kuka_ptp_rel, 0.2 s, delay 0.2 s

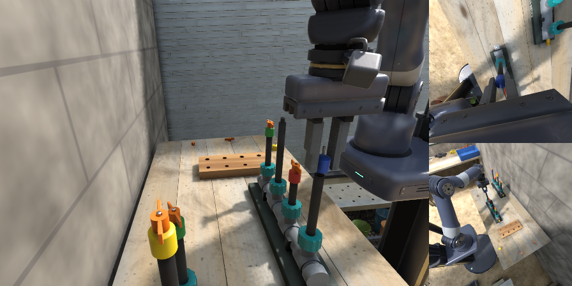R joints -41 37 64 0 78 132, 450 345 236, 0 0 -100, 100 0 0, 21. Torso joints 514. Base. Camera 628 636 401, -7 -92 -39, -99 10 -4

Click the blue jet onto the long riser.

PTP_REL {A1 -0.08, A2 0.21, A3 0.50, A4 0.00, A5 -0.70, A6 0.08}
GRIP(12.1)
